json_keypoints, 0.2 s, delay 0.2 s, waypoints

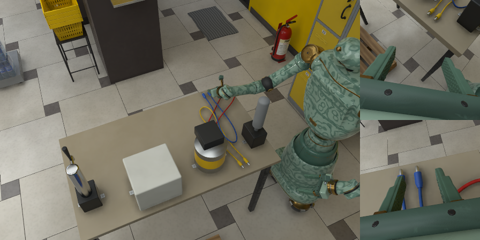R 540 -496 74, 0 -78 -63, -100 0 1, 50. L 471 319 171, 48 -67 -57, -81 -58 0, 78. Base. Camera 1248 733 1564, -22 -58 -79, -92 39 -3
{"right": {"points": [540.6, -402.6, 149.1, 575.2, -495.9, 73.3, 505.0, -496.1, 74.0]}, "left": {"points": [412.9, 398.6, 239.6, 431.0, 290.2, 171.0, 510.4, 347.3, 171.4]}, "base": [0.0, 0.0, 0.000]}

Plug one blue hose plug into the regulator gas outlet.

{"right": {"points": [550.1, -424.0, 100.0, 574.5, -517.9, 25.3, 525.1, -518.1, 25.7]}, "left": {"points": [413.1, 398.2, 239.7, 431.2, 289.8, 171.0, 510.5, 346.9, 171.4]}, "base": [0.5, -0.1, 0.000]}
